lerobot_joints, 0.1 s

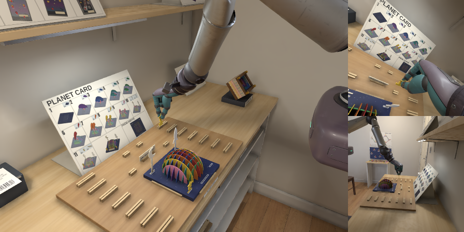R joints -27 64 -38 99 -37 -25 69, 637 -10 190, 11 0 -99, 99 -12 10, 0, tips 15 40 125, 17 52 126, 6 45 64, -10 42 58, -22 41 52. Torso joints 886. Base. Camera 151 656 632, 48 -74 -48, -84 -55 1
{"j1.pos": -27.3, "j2.pos": 64.1, "j3.pos": -37.9, "j4.pos": 99.0, "j5.pos": -37.4, "j6.pos": -25.3, "j7.pos": 68.8, "grip.pos": 0, "thumb_x.pos": 15.2, "thumb_y.pos": 39.6, "thumb_z.pos": 124.8, "index_x.pos": 17.0, "index_y.pos": 51.8, "index_z.pos": 125.8, "middle_x.pos": 6.1, "middle_y.pos": 44.7, "middle_z.pos": 64.2, "ring_x.pos": -9.9, "ring_y.pos": 41.7, "ring_z.pos": 57.7, "little_x.pos": -21.6, "little_y.pos": 40.6, "little_z.pos": 52.2, "t1.pos": 886.0, "forward.pos": 0.0, "left.pos": 0.0, "turn_left.pos": 0.0}

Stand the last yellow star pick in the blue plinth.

{"j1.pos": -33.6, "j2.pos": 63.7, "j3.pos": -43.2, "j4.pos": 114.2, "j5.pos": -29.5, "j6.pos": -36.5, "j7.pos": 63.0, "grip.pos": 0, "thumb_x.pos": 16.3, "thumb_y.pos": 47.8, "thumb_z.pos": 122.4, "index_x.pos": 18.5, "index_y.pos": 43.0, "index_z.pos": 122.7, "middle_x.pos": 6.1, "middle_y.pos": 44.8, "middle_z.pos": 64.2, "ring_x.pos": -9.9, "ring_y.pos": 41.9, "ring_z.pos": 57.5, "little_x.pos": -21.3, "little_y.pos": 40.6, "little_z.pos": 52.2, "t1.pos": 885.7, "forward.pos": 0.0, "left.pos": -0.1, "turn_left.pos": 0.0}
